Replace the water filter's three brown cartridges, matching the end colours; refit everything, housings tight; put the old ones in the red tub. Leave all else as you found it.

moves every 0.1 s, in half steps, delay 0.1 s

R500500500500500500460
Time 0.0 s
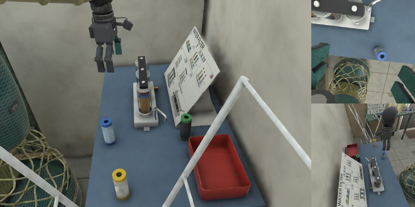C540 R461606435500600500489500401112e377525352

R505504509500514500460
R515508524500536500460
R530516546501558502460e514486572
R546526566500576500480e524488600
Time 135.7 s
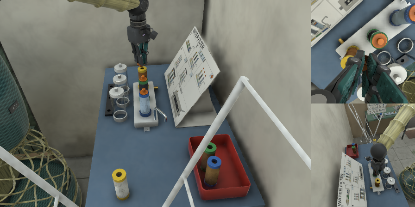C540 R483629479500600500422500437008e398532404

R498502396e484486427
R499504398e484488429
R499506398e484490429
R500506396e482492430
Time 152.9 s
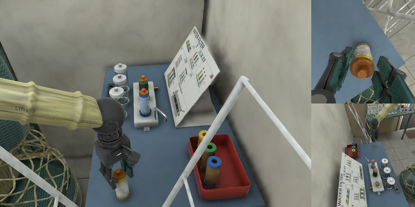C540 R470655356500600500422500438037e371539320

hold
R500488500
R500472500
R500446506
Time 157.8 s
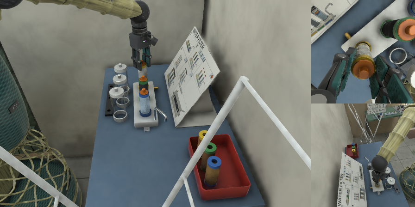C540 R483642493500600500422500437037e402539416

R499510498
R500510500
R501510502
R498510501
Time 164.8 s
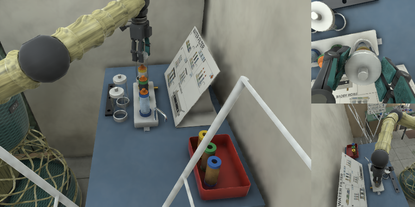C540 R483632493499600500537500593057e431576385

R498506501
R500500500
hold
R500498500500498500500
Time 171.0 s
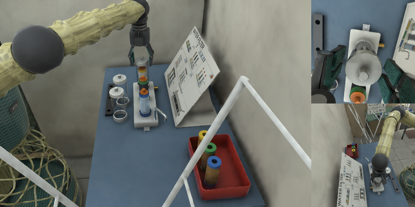C540 R483638493500600500600500503070e428570387

R501502502502394499500e519538489
R500500500499396498500e518536491
R498500501499396498500
R498500501500402500500e511528496
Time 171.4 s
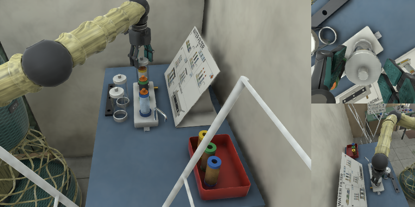C540 R483638494500600500568500574070e432578384

R500500500500440500500
R502502499500480500500
hold
hold
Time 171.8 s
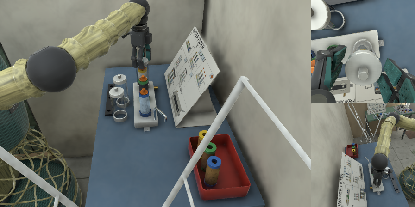C540 R483638494500600500536500593070e434582383

R500500500500502500474
R500500500500510500500
R498498501500546500500e496490501
R498498501500582500500
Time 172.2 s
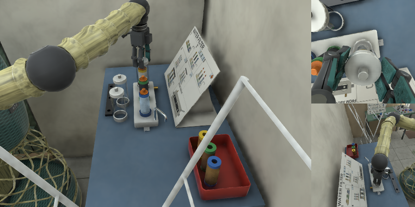C540 R483638494500600500543500590057e434581383

R498498501500600500500e486468507
R498500501500606500500
R498500501498606501500e485466510
R498500501498608501500
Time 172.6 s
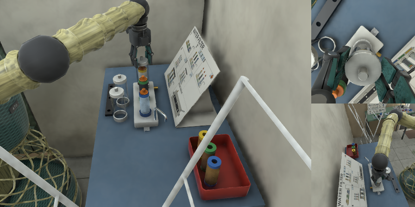C540 R483638494500600501593499536056e431575384

R498500501499608503500e482462515
R498500501499608503500e481464518
R498500501499610503500
R498500501500610504500e478462521
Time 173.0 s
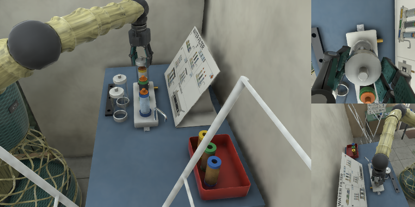C540 R483638494501600500590499457056e427567387

R498500501500608504500e480468520
R498500501501608504500
R498500501501610504500e474462527
R498500501501612502500e472462528
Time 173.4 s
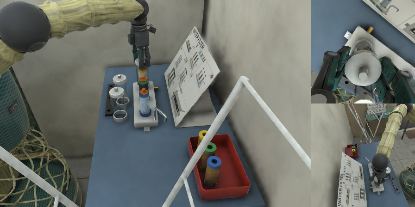C540 R483638493501600500530500405056e421558392

R498500501501614502500
R498500501501614502500e466460536
R498500501501614502500
R498500501501614502500e463462544
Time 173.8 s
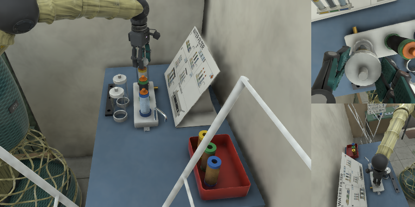C540 R483638493500600500448500415056e415549399

R498500501498616501500e460464549
R498500501498616501500
R498500501498614501500e456466559
R498500501497614503500
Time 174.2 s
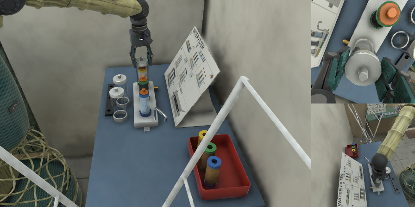C540 R483638493501600501401501485056e406541409

R500500500497600503500e462480559
R500500500497558503500
R500500500499506503514
R500500500500446500500e524512468
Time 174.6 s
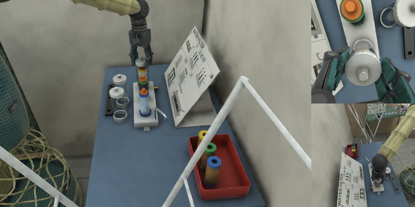C540 R483638494501600500409500541056e398536420

R500500500500404500500
R499500498500388500500e546530440
R500500500500384500500
R500498500500384500500e546538445
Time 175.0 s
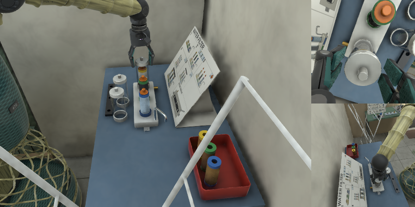C540 R483638493501600500404501473071e405540411

R499498503500386500500
R500500500500386500500e542542452
R500500500500386500500
R500502500500386500500e537546461
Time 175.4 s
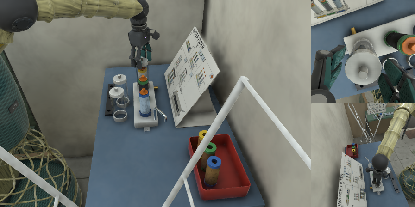C540 R483638494500600500459500409071e414548400

R498500501500386500500
R498500501500388500500e533546469
R500500500502392499500
R500502500500392500500e529544474
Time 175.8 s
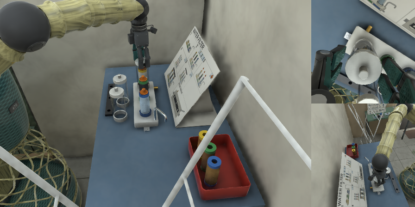C540 R483638494500600500541500409071e421558392

R500500500500392500500
R501502502500392500500e523542483
R501500502500392500500
R500500500499390498500e522542483
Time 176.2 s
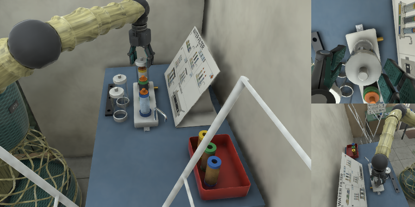C540 R483638494500600500595500468071e427567388

R498500501501390497500
R498502501502392499500e519538487
R500500500500396500500e516536492
R500500500500398500500e517536494
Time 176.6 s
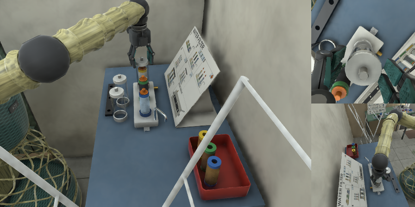C540 R483638494500600501588500547071e431575385

R500500500499396498500
R500500500499416498500e511528496
R498500501500458500500
R501500502500488500500
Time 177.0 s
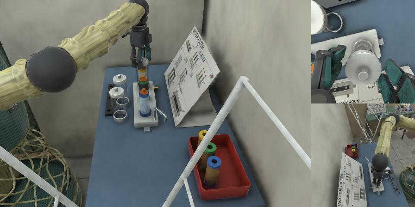C540 R483638494500600500540500592071e434582383

R500500500
hold
hold
R500500500500502500473
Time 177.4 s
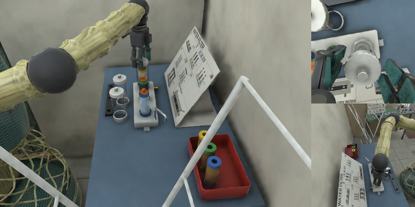C540 R483639494500600500538500592071e434583383

R500498500500510500500
R500498500500546500500
R500500500501584502500e489474504
R500500500501602502500e488470507
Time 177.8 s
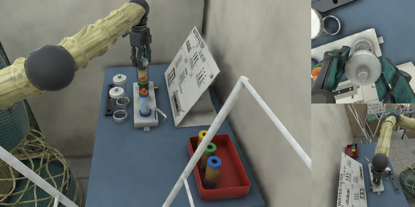C540 R483639494500600500559500581057e434581384

R500500500500604500500e486468507
R498500501498604501500
R498500501498608501500e483464513
R498500501499610503500
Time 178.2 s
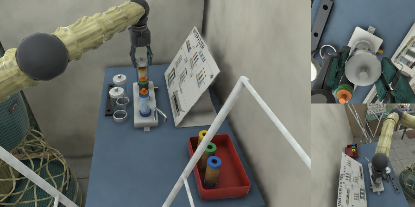C540 R483639494500600501599500515057e430574385

R500500500499608503500e481462518
R498500501499608503500e479464518
R498500501499610503500
R498500501499610503500e476460522
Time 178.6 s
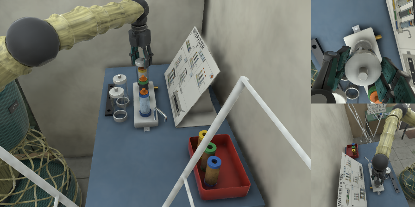C540 R483639494501600500578499438057e426565388

R498500501499608503500
R498500501501610504500e473462525
R498500501501612502500
R498500501501614502500e469460531
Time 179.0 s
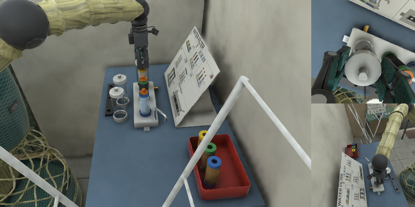C540 R483639494500600500507500400057e420556394

R498500501501614502500
R498500501500614500500e465460538
R498500501498614501500
R498500501498614501500e460462549
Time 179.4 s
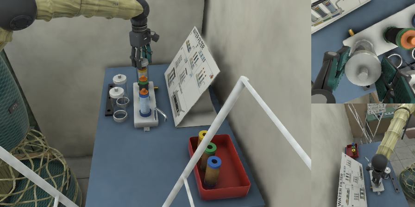C540 R483639493500600501429500430056e413547401

R498500501498614501500
R498500501499614503500e458468558
R498500501499614503500e458474560
R498500501497600503500
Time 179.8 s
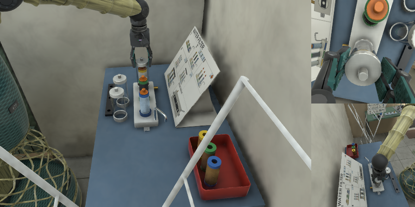C540 R483639493501600501400501508057e404539412

R500500500497560503500
R500500500499506503513e503502501
R500500500500446500500e527514464
R500500500500404500500
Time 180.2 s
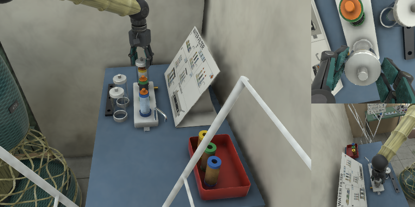C540 R483639493500600500407500536069e399536420

R500500500500386500500e546530440
R500498500500384500500
R500500500500386500500e546538445
R500500500502386499500
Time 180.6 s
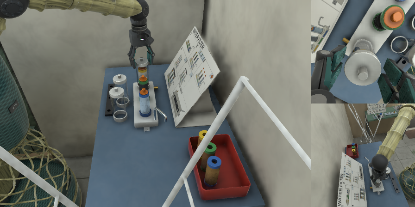C540 R483639493500600500411500454070e408542408

R500500500500386500500e540542453
R500500500500386500500
R499500503500386500500e537546463
R498500501500386500500
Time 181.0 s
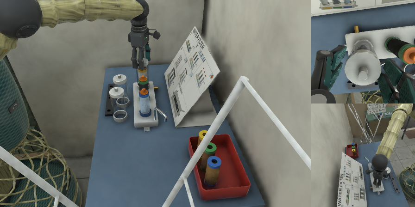C540 R483639493500600500477500403070e416551398

R500500500500388500500e531544469
R500500500500390500500
R500502500500392500500e527544475
R500500500502392499500
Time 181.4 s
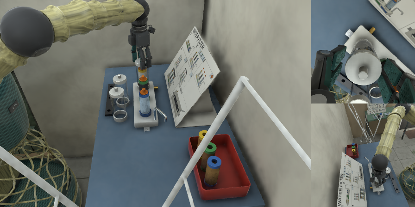C540 R483639493500600500557500418070e423560391

R500500500502392499500e525544480
R499500503499392498500
R499502503499392498500e521540488
R498500501500392500500
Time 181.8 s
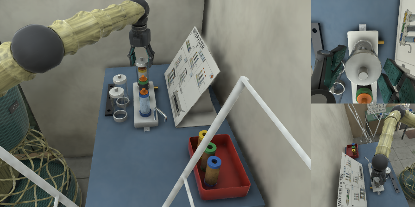C540 R483639494500600500599500486070e428569387

R499500498500392500500e519540489
R500500500500394500500
R501502502500396500500e516538492
R501500502499396498500
